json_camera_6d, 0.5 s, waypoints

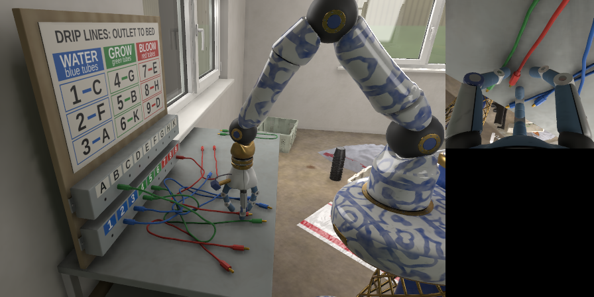R 54 183 851, 0 92 40, -8 -40 91, 38, tips 0 -27 146, 24 14 146, -23 13 147. Base. Camera 529, 0 -92 -40
{"arm": {"position": [0.054, 0.183, 0.851], "rotation": [-0.997, 0.032, -0.070, -0.077, -0.400, 0.913], "gripper": 0.038, "thumb": [0.000, -0.027, 0.146], "index": [0.024, 0.014, 0.146], "middle": [-0.023, 0.013, 0.147]}, "base": [0.000, 0.000, 0.000]}

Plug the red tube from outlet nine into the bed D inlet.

{"arm": {"position": [0.054, 0.157, 0.839], "rotation": [-0.997, 0.033, -0.070, -0.077, -0.400, 0.913], "gripper": 0.017, "thumb": [0.000, -0.016, 0.142], "index": [0.009, 0.005, 0.140], "middle": [-0.009, 0.005, 0.141]}, "base": [0.000, 0.000, 0.000]}
